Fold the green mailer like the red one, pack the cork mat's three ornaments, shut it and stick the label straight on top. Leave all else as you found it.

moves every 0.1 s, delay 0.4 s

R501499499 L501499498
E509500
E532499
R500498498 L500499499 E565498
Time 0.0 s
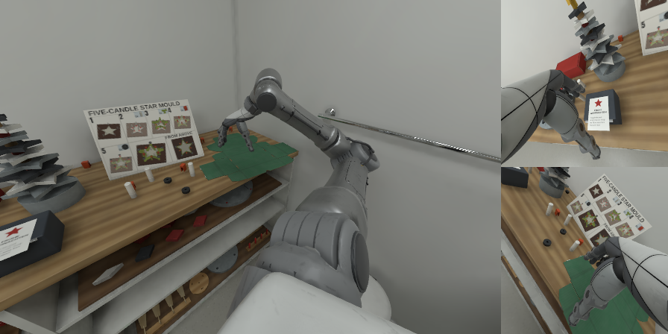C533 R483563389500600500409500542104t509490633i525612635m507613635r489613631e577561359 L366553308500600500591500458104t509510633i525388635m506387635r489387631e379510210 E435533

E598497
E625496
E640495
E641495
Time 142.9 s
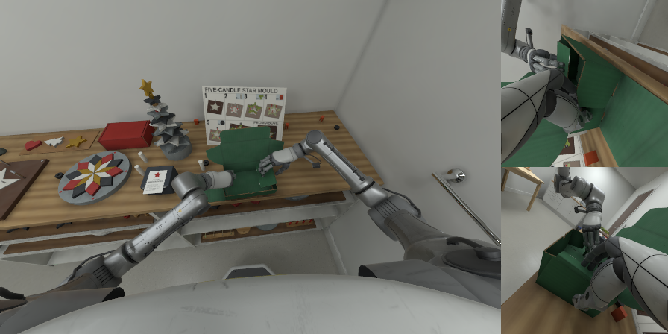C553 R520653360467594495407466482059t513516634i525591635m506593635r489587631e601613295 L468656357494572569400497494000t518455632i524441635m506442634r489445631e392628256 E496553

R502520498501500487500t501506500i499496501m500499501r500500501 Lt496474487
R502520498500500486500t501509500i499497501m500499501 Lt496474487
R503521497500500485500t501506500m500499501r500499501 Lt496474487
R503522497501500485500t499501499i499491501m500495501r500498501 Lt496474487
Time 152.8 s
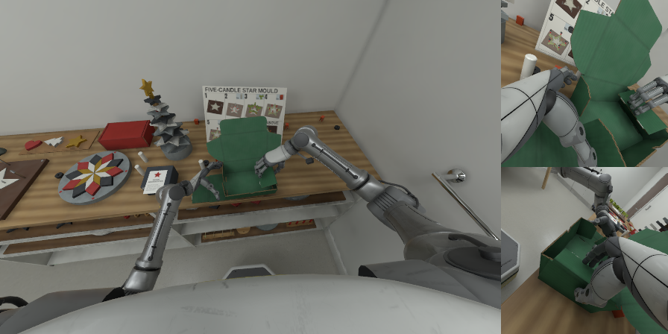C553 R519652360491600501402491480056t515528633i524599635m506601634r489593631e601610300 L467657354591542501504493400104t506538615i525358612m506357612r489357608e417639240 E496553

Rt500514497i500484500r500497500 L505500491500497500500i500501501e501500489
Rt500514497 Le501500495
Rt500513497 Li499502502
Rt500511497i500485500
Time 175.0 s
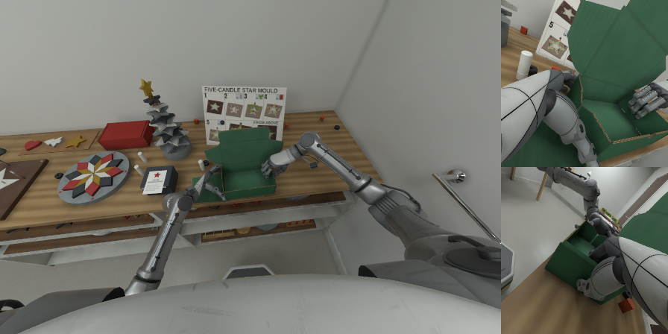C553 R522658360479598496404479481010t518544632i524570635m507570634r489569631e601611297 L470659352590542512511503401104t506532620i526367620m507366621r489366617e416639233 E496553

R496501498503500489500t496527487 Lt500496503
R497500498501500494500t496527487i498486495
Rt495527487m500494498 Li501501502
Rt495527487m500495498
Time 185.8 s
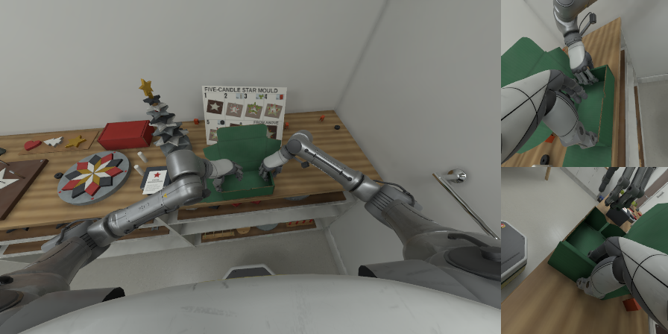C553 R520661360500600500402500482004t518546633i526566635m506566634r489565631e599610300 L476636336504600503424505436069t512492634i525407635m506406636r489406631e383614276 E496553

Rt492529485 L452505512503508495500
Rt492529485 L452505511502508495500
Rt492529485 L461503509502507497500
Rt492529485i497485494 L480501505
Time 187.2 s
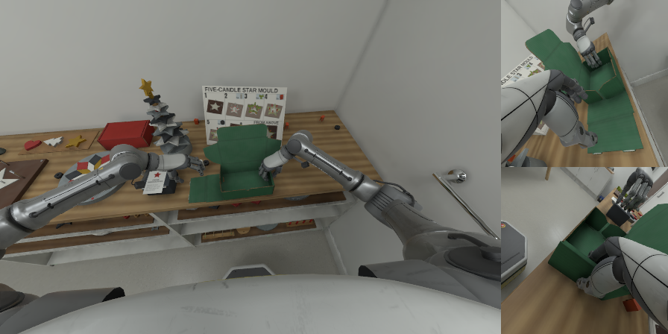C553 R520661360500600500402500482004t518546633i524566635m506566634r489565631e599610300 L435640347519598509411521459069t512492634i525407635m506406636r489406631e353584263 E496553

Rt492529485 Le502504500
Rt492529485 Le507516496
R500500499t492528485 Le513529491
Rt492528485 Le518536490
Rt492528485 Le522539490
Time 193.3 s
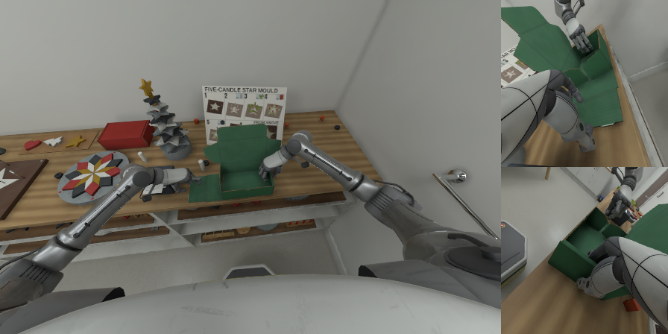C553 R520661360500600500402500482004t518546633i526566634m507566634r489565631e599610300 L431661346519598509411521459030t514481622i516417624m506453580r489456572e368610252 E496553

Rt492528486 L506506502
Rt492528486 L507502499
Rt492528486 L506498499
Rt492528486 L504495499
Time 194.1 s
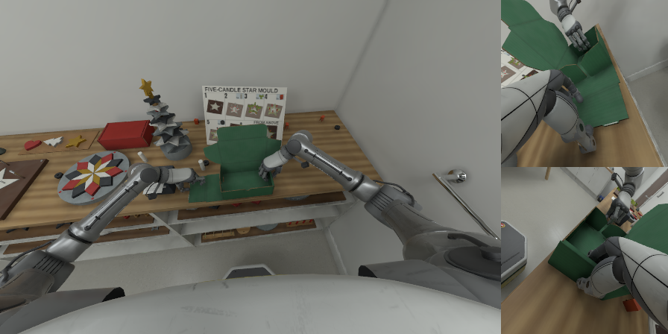C553 R520661360500600500402500482003t518546633i526566634m508566633r489565631e599610300 L433666349519598508409520463032t514483622i516417624m506453580r489456572e371612257 E496553

Rt493528486 L512480501t501493500
Rt493528486 L515480501
Rt493529486m499491496 L518482501t502489499e506503508
Rt493529486 L520485501t502488499
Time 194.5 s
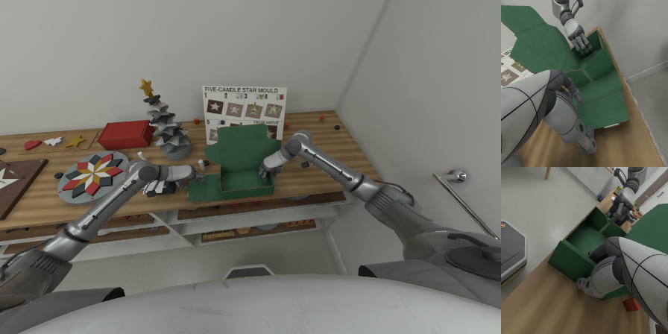C553 R520661360500600500402500482003t518546633i526566634m508565633r490565630e599610300 L434660350519598508410520463034t514486623i516417624m506453580r489456572e370611258 E496553

Rt493529486i497486495 L513490501t502487498
Rt493529485 L494500498t502488499
Rt493529485 L477510496501500498500t502490499
Rt493529485i498485494 L473519495502500495500t501494499
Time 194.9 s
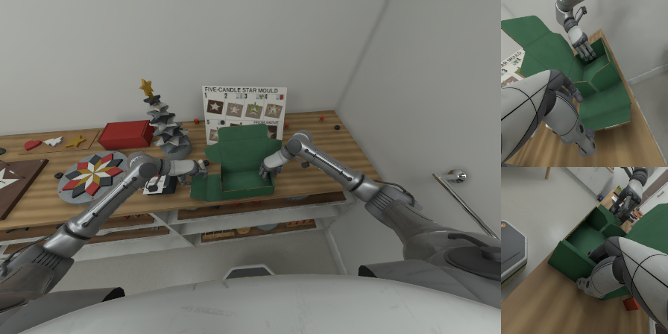C553 R520661360501600500402501482004t518546633i526566634m508565633r490564630e599610300 L440652351518598508409520463036t513487623i516417624m506453580r489456572e370610260 E496553

Rt493528485 L478525496503500493500t500498499
Rt493528485 L487526497503500492500t500501500
Rt493528485 L496522498503500493500t499503501
Rt493528486 L503511500502500496500t499506501
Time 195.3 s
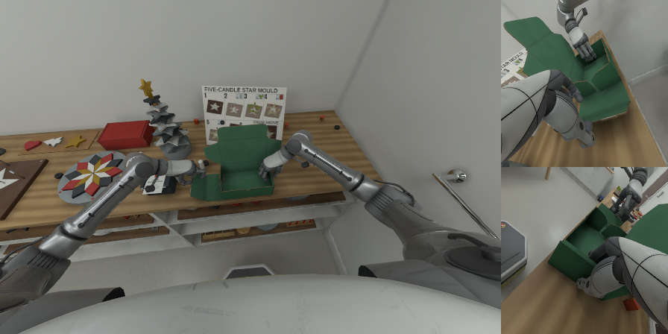C553 R520661360500600500402500482004t518546633i525566634m507565633r490565630e599610300 L435654350520598509410522463024t516475622i516417624m506453580r489456572e369609259 E496553

Rt493528486 L509503500501500498500t499506501
Rt493528486 L516499501
Rt493528486 L517496501t500501500
Rt493529486i498486495 L512490501499500503500t501496500
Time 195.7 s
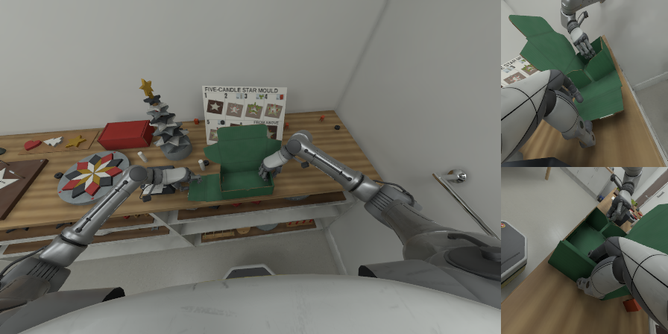C553 R520661360500600500402500482003t518546632i525566634m507565634r490565630e599610300 L431663349530595512412532464024t515476621i516417624m506453580r489456572e370612254 E496553

Rt493529486 L509484500498500506500t501491500
Rt493529486 L511478500497499508500t502487500
Rt493530485 L516474501497500507500t502486500
Rt493530485 L522471502498500505500t502486500
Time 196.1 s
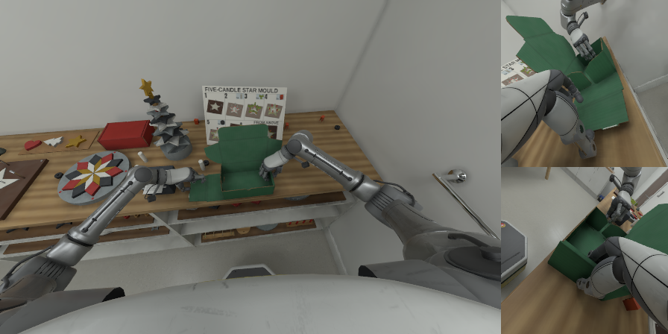C553 R521661360501600500402501482004t518545633i525565634m507565633r490564630e599610300 L436663350531594513413533464040t513491622i516417624m506453580r489456572e372614254 E496553

Rt493530485 L527469503t501493502i500501500
Rt493530485 L529470503499500500500t500494502i501506499m500500498r500500498
Rt493529485 L530473503t500497501m500500497r500500497
Rt493529485 L532477503501500499500t500495499i501505499m500500497r500500497e515507518
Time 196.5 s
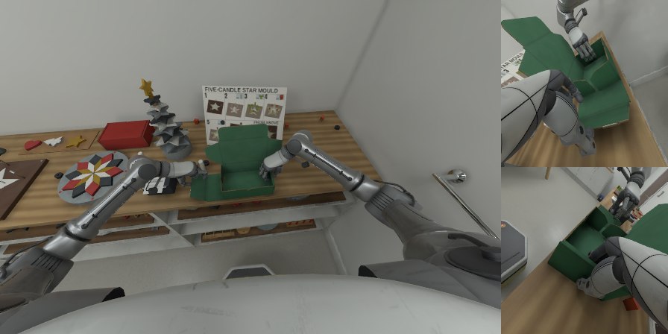C553 R521661360501600500402501482004t518545633i525565634m507565633r490564630e599610300 L438655351521597509410523463035t514487622i516417624m506453580r489456572e370611259 E496553

Rt493529485 L534480503501500497500t500494497i500504499m500500497r500500497e518510516
Rt493529486 L536484503502500496500t500494497i500504499e520510514
Rt493529485 L537490503502500496500t500496498i500502500m500500498e522511513
Rt493529485m499491495 L537496503502500496500t500495499i500503500
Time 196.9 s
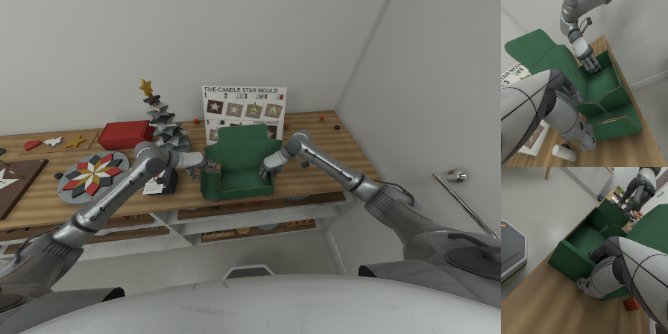C553 R520661360500600500402500482004t518545633i525565634m507565633r490564630e599610300 L451642352519598508409521463027t514480624i517423623m506453578r489456569e372610266 E496553

Rt493529485 L536501503502500495500t500495500
Rt493529485 L535506503502500495500t500496500i500503500m500500501
Rt493529486 L523505502t500501501i499496501m500500505r500500504
Rt493529486 L496495499
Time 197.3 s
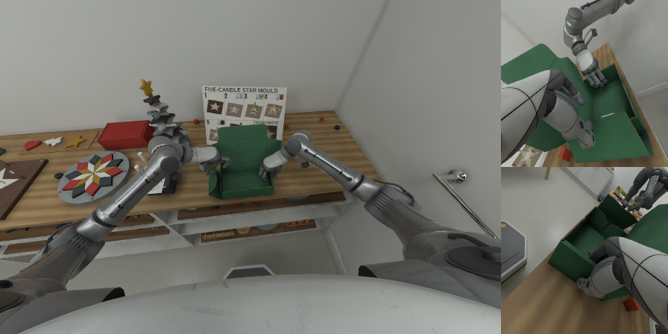C553 R520661360500600500402500482004t518545633i525565634m507565633r490564630e599610300 L467636354524596510411526464020t515476621i518426622m506453575r489456567e381614272 E496553

Rt493529486 L471485496500499502500t499504501i499495501m500500502
Rt493529485 L458483494498500505500t499505501i499496501m500500501
Rt493529485 L455484494497500506500t499505501e471478497
Rt493529485 L454486495497501506500t499507501i500496500e471477495
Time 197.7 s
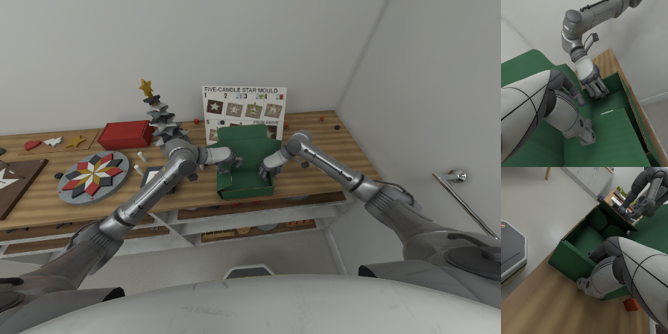C553 R520661360500600500402500482003t518546633i525566634m507565633r490564630e599610300 L478638355529595511412531464017t516473622i518426623m506453578r489456569e389619275 E496553

Rt493529485 L453490493497502506500t500504500i500498500e471476494
Rt493529485 L452496491498505506500t500503500i500496500e471475492
Rt493528485 L452500489498508506500t500500499i499498500e473475490
Rt493528485 L451503488498510506500t500502502i500496502e476476490
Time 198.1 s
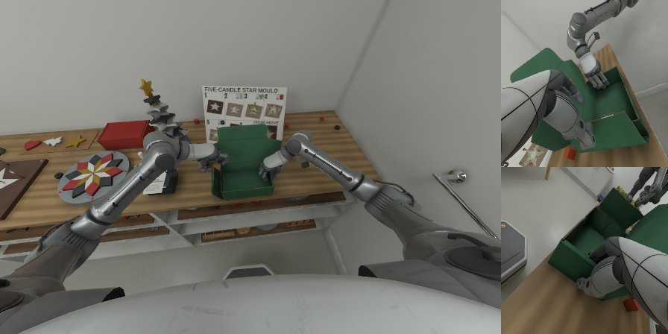C553 R520661360500600500402500482004t518546633i525566634m507565633r490564630e599610300 L461631353522597509410524463025t515479623i517421624m506453580r489456571e379612273 E496553

Rt493528485 L452505488498511505500t500501502
Rt493528486 L453505487498511505500t499502502i500496503
Rt493528486 L460504489498509504500t500502502
Rt493528486 L478502494
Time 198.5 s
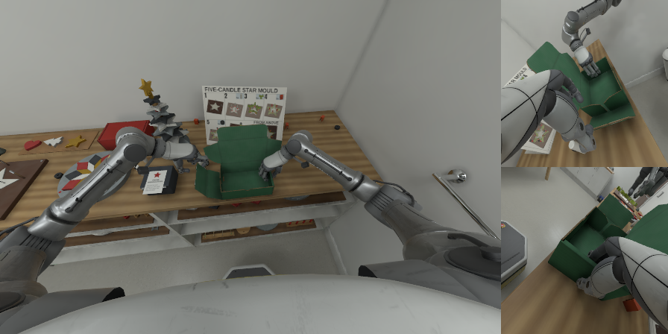C553 R520661360500600500402500482003t518546633i525566634m507565633r490564630e599610300 L443630350516599506406517469031t514482623i517418624m506453580r489456571e366602269 E496553

Rt493528486
Rt493528486 L500499499
Rt493528486 L501499499500500501500
Rt493528486 Li500500501
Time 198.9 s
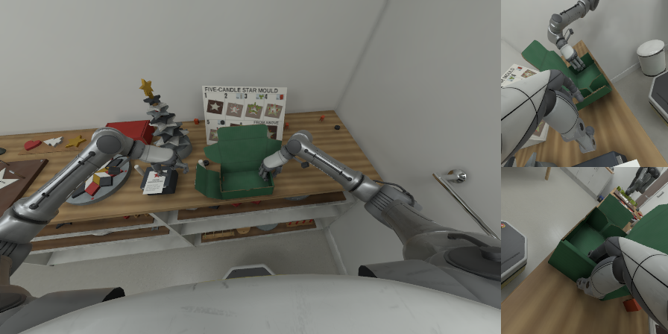C553 R520661360500600500402500482004t518546632i525566634m507565633r490564630e599610300 L422632345510600502402510483035t514485626i516413627m506453580r489456571e358593264 E496553

Rt493528486 Lt499504504i501495505m500500509r500501503
Rt493528486 Lt497512507i504486508m499491531r500504520
Rt493528486 Lt496518507i506483507m499461550r498480549
Rt493528486 Lt497518503i506486503m500445542r498443555
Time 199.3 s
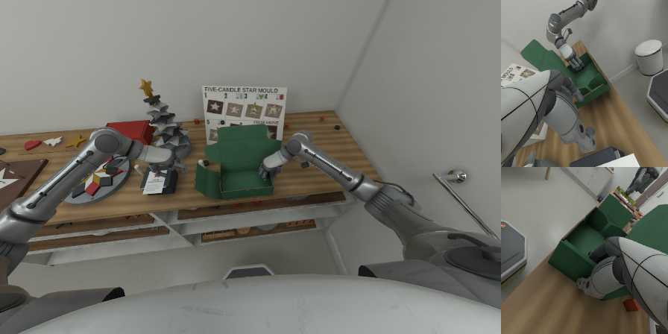C553 R520661360500600500402500482004t518546632i525566634m507565633r490564630e599610300 L421633345509600502402509484036t513485626i516413627m506453580r489456571e358592263 E496553

Rt493528486 Lt498512500i505489499m501452521r499429535
Rt493528486i498485494 Lt499507499i503494499m501473504r502456510
Rt493528486 Lm501485500r502480499
Rt493528486 Lm500491500r501493499
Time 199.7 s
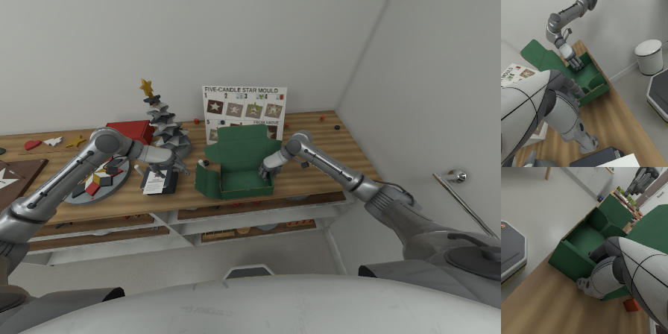C553 R520661360500600500402500482004t518546632i525566634m507565633r490564630e599610300 L421633345509600502402509484071t510501634i521396636m505431625r488450610e358592264 E496553

Rt493528486
Rt493528486 L499505500t500497501i500503501m500502501r500501500
Rt493528486 L495520502500501498500t500494502
Rt493528486 L494533503501502497500t500498501i500499500m500501500r500501500
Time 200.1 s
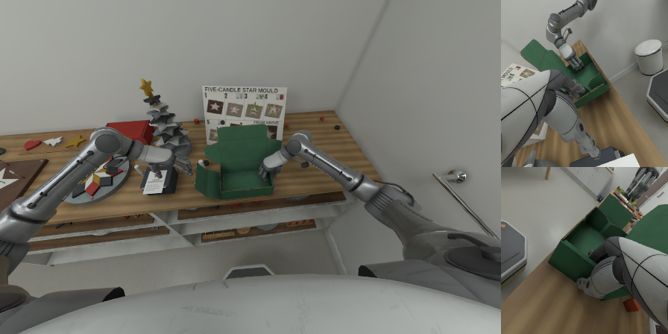C553 R520661360500600500402500482004t518546632i525566634m507565633r490564630e599610300 L422633345509600502402509484104t509510633i525388635m507390635r489390632e358592264 E496553

Rt493528486 L499538503501502497500t500497500i500502500m500502500r500503500
Rt493528486 L510528503501502496500t500497500m500504500r500505500
Rt493528486 L527504504501501495500t500497501
Rt493528486 L540492505501501491500t501490503i500501499m500504500r500505500
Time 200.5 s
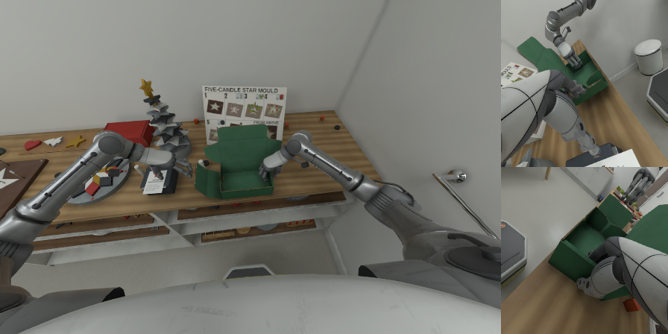C553 R520661360500600500402500482004t518546632i525566634m507565633r490564630e599610300 L420638346511599501402511485100t509506634i525390636m506390636r489389631e358594263 E496553

Rt493528486m499491496 L548487507501501489500t502486504i500501499m500499500r500502500
Rt493528486 L548487506502501489500t500490502i500497499m500502500
Rt493528486 L545491503502501491500t500479502i500504500m500507499r500502500
Rt493528486 L540498502501501492500t500478502i500505500m500509499r500503500
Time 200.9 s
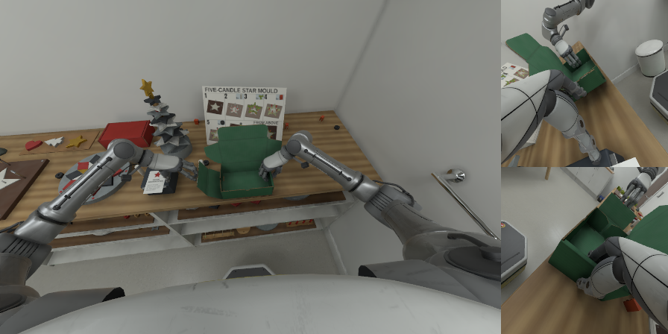C553 R520661360500600500402500482004t518546632i525566634m507565633r490564630e599610301 L427645348515599502402516487102t508513632i524397637m506394636r489394631e362600265 E496553

Rt493528486 L535504503501501493500t500469499i500512500m500510499
Rt493528486 L531508504501500494500t499483498i500505499m500506500r500503500
Rt493528486 L527511503501500495500t499483496i500506498m500506500r500503500
Rt493528486 L523512502501501497500t498490496i500504497m500508500r500503500
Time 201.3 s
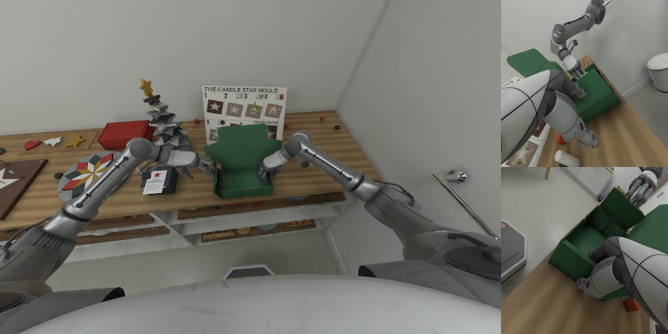C553 R520661360500600500402500482004t518546632i525566634m507565633r490564630e599610300 L447641350529596504405529488073t512491636i524405639m506400635r489397631e370606269 E496553

Rt493528486 L517513501t497502499i500499497m500505500r500504500
Rt493528486 L512513500500501500500t496517500i501493497m500502500r500508500
Rt493528486 L509514500t496523501i501491499m500499501r500509500
Rt493528486r499496498 L507513500501501501500t499508500i501504499m500507500r500515500
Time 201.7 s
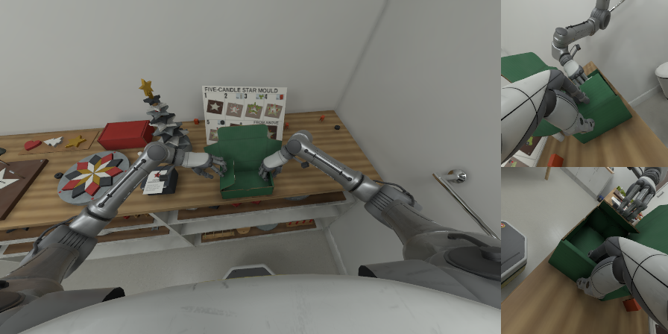C553 R520661360500600500402500482004t518546632i525566634m507565633r490564630e599610300 L460645352537593504408537489036t516466634i524419639m506409635r489401631e378612272 E496553

Rt493528486 L505512500501501502500t500503500i501504499m500505500r500508500
Rt493528486 L503510500500501503500t500496500i500501500m500499500r499500500
Rt493528486 L502509500500501504500t500501500i501500500m500501500r499500500
Rt493528486 L501508500500500504500t500498500i500500501m500500501r500504500
